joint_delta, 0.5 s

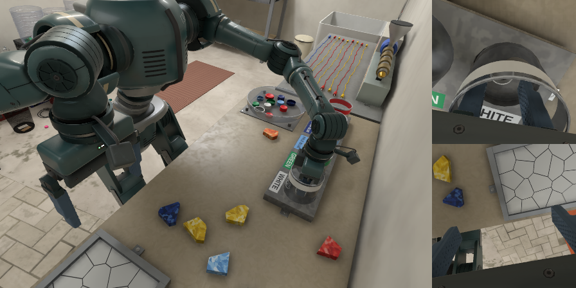R joints 110 88 -86 125 -75 109 -141, 305 -373 257, 0 0 -100, 1 -100 0, 110. L joints 79 9 -90 60 82 -83 59, 554 41 45, 0 0 -100, 14 -99 0, 36. Torso joints 394. Base. Camera 571 -520 585, -37 68 -64, 85 53 7

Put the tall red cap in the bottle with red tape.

L521507514517509473507500 B500500500
